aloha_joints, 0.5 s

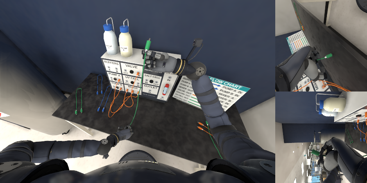R joints 32 31 -21 120 106 -45 91, 444 -22 592, -33 80 50, 75 54 -38, 0, tips 16 36 107, 19 51 108, 7 45 64, -10 42 57, -22 41 52. L joints 22 48 -91 117 -36 -40 -3, 342 86 74, 84 5 -54, 10 96 25, 21, tips 17 -22 107, 17 -72 108, 6 -43 74, -10 -40 66, -21 -39 59. Torso joints 878. Base. Head 0 52. Camera 126 0 763, 62 0 -78, 0 -100 0
[0.376, 0.835, -1.597, 2.048, -0.630, -0.701, -0.054, 0.22, 0.017, -0.022, 0.107, 0.017, -0.072, 0.108, 0.006, -0.043, 0.074, -0.010, -0.040, 0.066, -0.021, -0.039, 0.059, 0.565, 0.533, -0.358, 2.103, 1.850, -0.779, 1.583, 0.00, 0.016, 0.036, 0.107, 0.019, 0.051, 0.108, 0.007, 0.045, 0.064, -0.010, 0.042, 0.057, -0.022, 0.041, 0.052, 0.878, 0.000, 0.000, 0.000, 0.000, 0.899]

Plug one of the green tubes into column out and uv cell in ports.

[0.376, 0.835, -1.597, 2.048, -0.631, -0.702, -0.054, 0.22, 0.017, -0.021, 0.107, 0.017, -0.073, 0.108, 0.006, -0.043, 0.074, -0.010, -0.040, 0.066, -0.022, -0.039, 0.059, 0.565, 0.533, -0.358, 2.103, 1.851, -0.779, 1.583, 0.00, 0.018, 0.042, 0.104, 0.020, 0.047, 0.106, 0.007, 0.045, 0.064, -0.010, 0.042, 0.057, -0.021, 0.041, 0.052, 0.878, 0.000, 0.000, 0.000, -0.001, 0.899]
